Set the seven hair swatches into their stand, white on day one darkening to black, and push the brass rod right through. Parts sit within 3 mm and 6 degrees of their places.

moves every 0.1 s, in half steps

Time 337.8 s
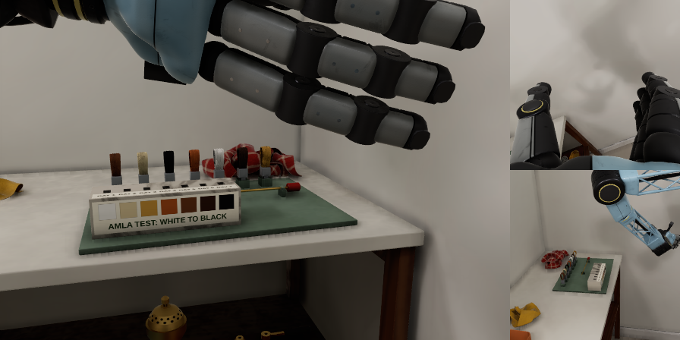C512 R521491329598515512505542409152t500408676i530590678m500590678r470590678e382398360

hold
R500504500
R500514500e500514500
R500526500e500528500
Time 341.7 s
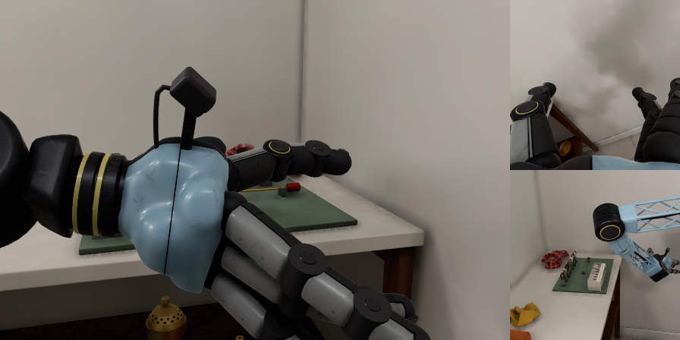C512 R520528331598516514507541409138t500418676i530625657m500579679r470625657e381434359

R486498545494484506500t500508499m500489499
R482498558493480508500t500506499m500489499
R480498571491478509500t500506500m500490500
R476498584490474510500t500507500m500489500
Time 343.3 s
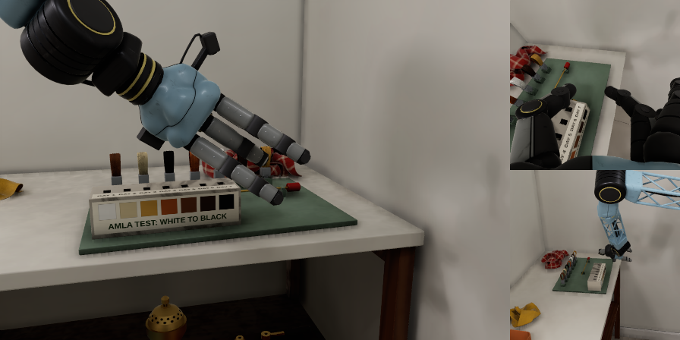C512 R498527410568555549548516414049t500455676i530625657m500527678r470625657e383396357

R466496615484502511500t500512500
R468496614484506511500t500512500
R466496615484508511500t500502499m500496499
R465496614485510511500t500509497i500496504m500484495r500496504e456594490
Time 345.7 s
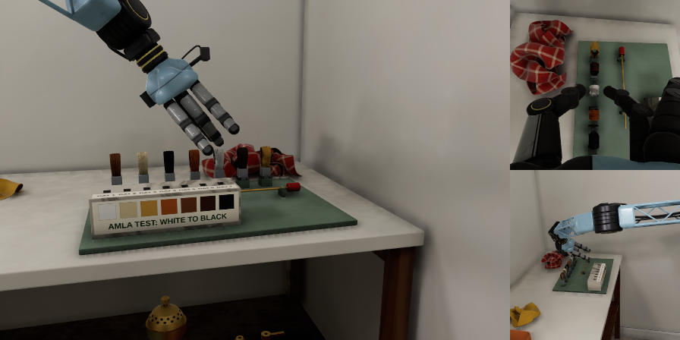C512 R481532471559580514524499403031t500472676i530623659m500526679r470623659e391434364

R504572500
R504568500
R500556500501500502500
R500542500t500501500i500502498m500497499r500502498
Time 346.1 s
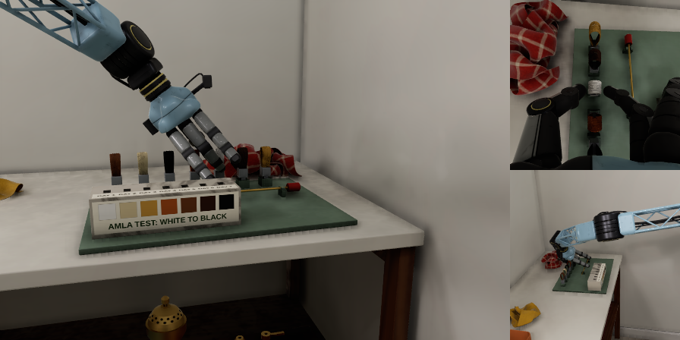C512 R481545471558580514524500403031t500472676i530623659m500526678r470623659e394444364

R500526500t500504500m500494499
R500514500m500494500
R500506500t500504500
Rt500504500m500496500
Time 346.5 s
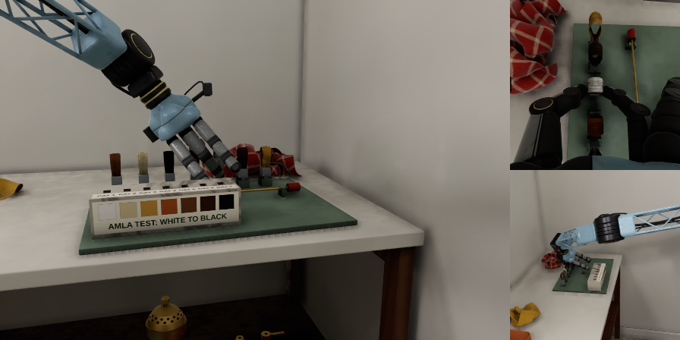C512 R481548471558580514524500403021t500475675i530622659m500520678r470622659e395446364

Rt500504500m500495500
Rt500504501m500495500
Rt500504500m500495500
R500486500t500502499m500496498
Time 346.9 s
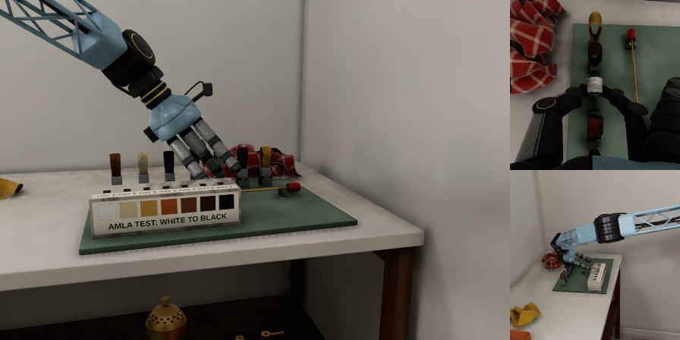C512 R481548471558580514524500403015t500478676i530622659m500517679r470622659e395446364

R500466500t500506497i500499500m500488495r500499500e491470500
R498436497t500511495i500496504m500481491r500495504e482448501
R494410490t500512495i500492506m500481491r500492506e467432493
R484404475t500513495i500493506m500480491r500493505e450422484
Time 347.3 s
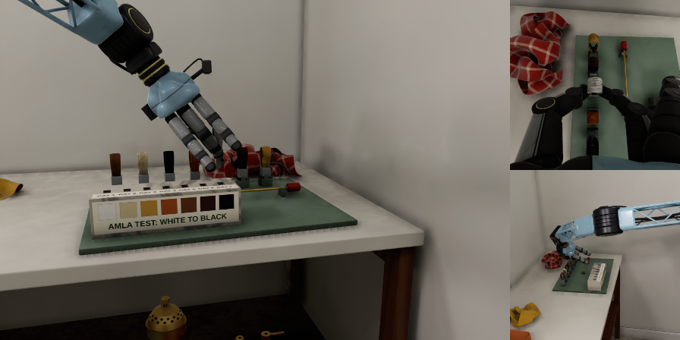C512 R481534470558580515524500403012t500479675i530615665m500515677r470612667e392437364

R468422451i500492506m500481492r500496503e432428472
R454452430i500492505r500499501e417438457
R445478414i500493505
R441494407499502498500i500496502r500501499
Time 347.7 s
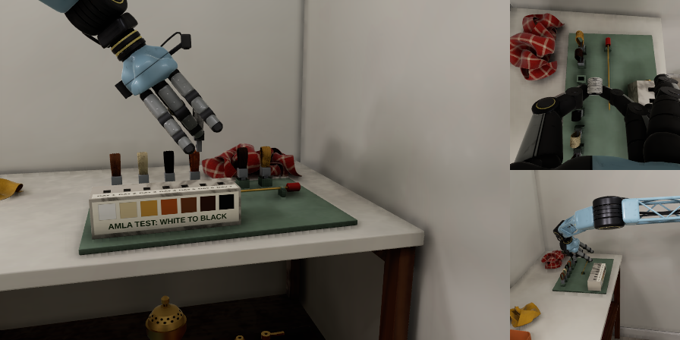C512 R471525455558580515524501403012t500479675i530607671m500515677r470609670e376423357

R441500402i500496502
R441500402i500499500
R442500404i500496502r500497502
R440502405i500495503r500495503e432466435
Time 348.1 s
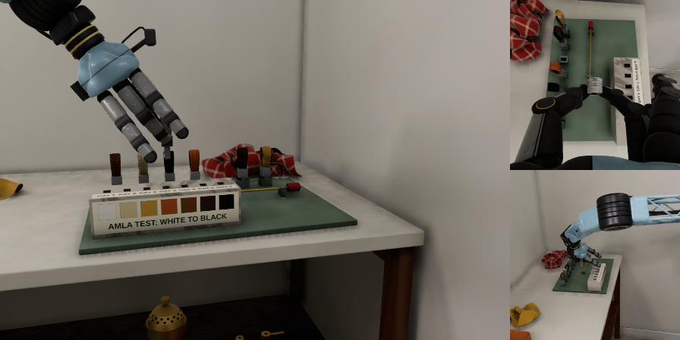C512 R459525436558580515524501403012t500479675i530604672m500515677r470607671e359417344

R440502405e435468433
R441500407
R444500408
R451500420r500498501
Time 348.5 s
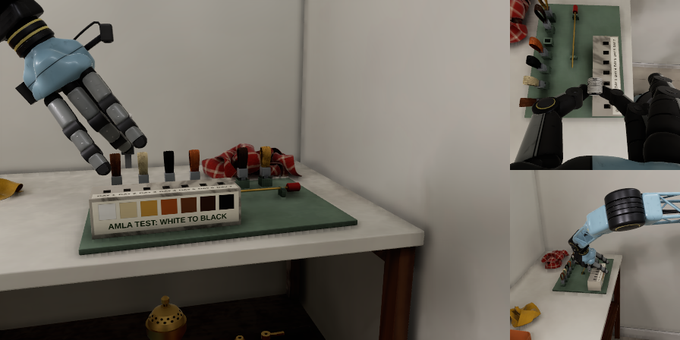C512 R447525417558580515524500403012t500479675i530599675m500515677r470603673e347411330

R460500437
R474506457
R486514476
R494518490r500498501
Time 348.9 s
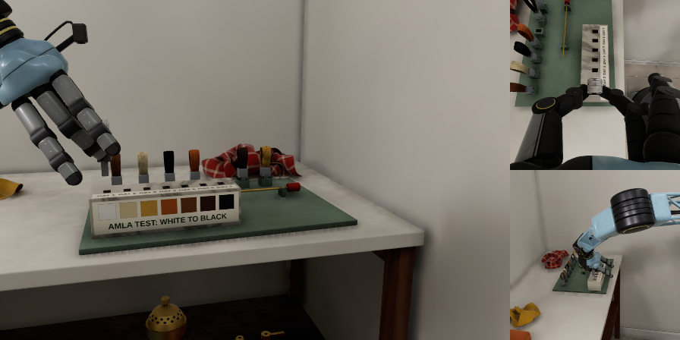C512 R442527409559580515524500403012t500479675i530599675m500515677r470602674e341409322

R499516498
R500510500
hold
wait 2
R502502499
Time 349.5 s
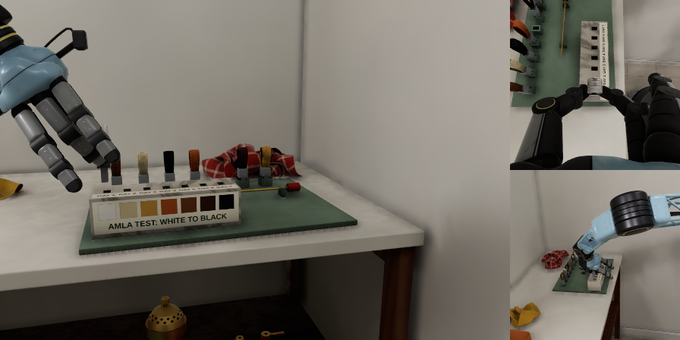C512 R442529409559580514524500403012t500479675i530599675m500515677r470600674e341411322

R503504498
R504508495499500498500
R503510496
R499512498
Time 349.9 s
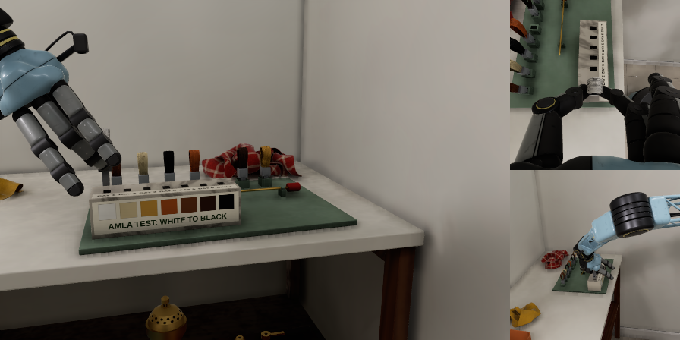C512 R443530408559579514524499403012t500479675i530599675m500515677r470600674e340413322

R500512500
R501512502
R501512502
R500510500
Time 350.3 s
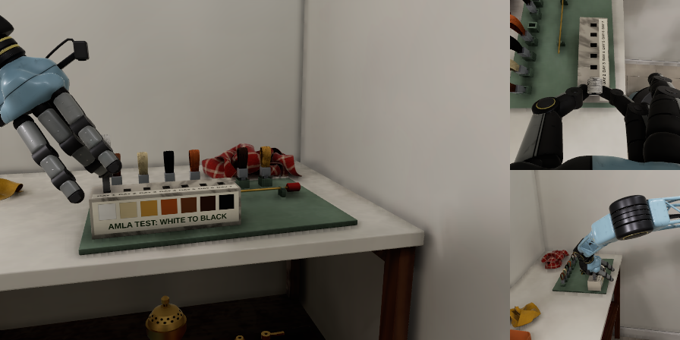C512 R443533408559579514524499403012t500479675i530599675m500515677r470600674e341415323

R500510500
R500510500
R500512500
R500512500
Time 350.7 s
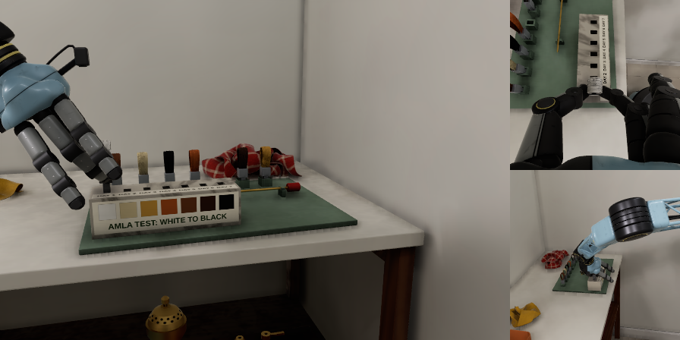C512 R443535408559579514524499403012t500480675i530599675m500515677r470600674e341416323

R500512500
R500512500t500506498m500490497
R500512500t500499500m500499500
R500508500m500501500
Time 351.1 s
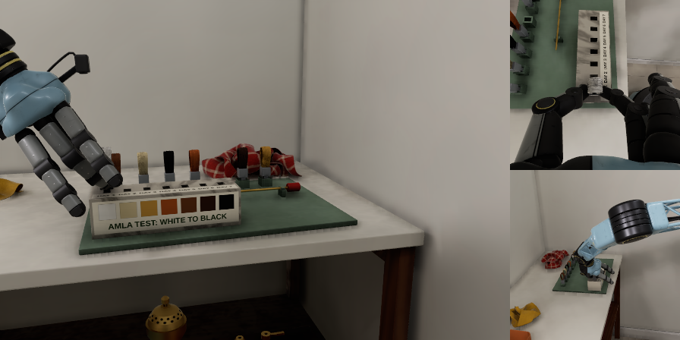C512 R443537408559579514524499403013t500479675i530599675m500516678r470600674e341418323

R500504500t500499500
Rt500499500
Rm500501500
Rt500495500i500502499m500505500r500502499
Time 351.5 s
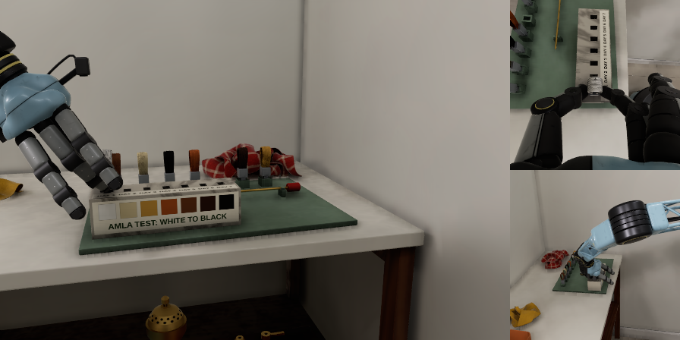C512 R443538408559579514524499403017t500477675i530599675m500517678r470600674e341418324

Rt500492500i500513492m500510500r500513492
Rt500494500i500514491m500508500r500518488
R500494500t500497500i500514491m500505500r500518487
R500474500t500500501i500513490
